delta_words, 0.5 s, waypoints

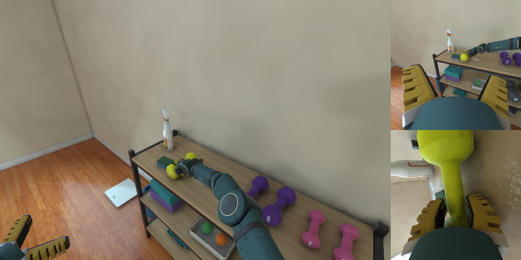R -85 635 769, -37 58 72, 45 80 -41, 39. L -365 424 275, 33 7 94, 93 17 -33, 87. Camera 676, 0 47 88, 100 0 0

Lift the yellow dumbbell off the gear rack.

R left 2 down 8 away 6 tipaway 0 close 37 L right 0 open 1
